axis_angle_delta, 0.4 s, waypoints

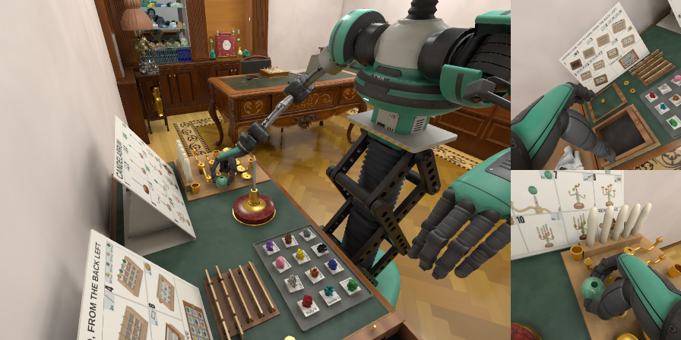R 523 -226 34, 32 34 -89, 72 -69 -1, 37, tips 16 22 124, 24 73 125, 6 74 125, -10 40 63, -21 39 57. L 395 429 315, 0 1 -100, -100 0 0, 96, tips 15 12 123, 21 -106 124, 4 -106 125, -13 -107 122, -28 -104 102. Base. Camera 734 544 579, -34 -77 -53, -91 41 0

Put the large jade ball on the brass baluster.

right position: -1.0 1.6 5.8; gripper: 2.2; thumb: 0.3 4.0 -1.6; index: -0.3 -2.3 -0.6; middle: -0.1 -2.2 -0.8; ring: 0.0 0.0 -0.4; little: 0.0 0.0 -0.3
left position: 0.0 0.0 0.0
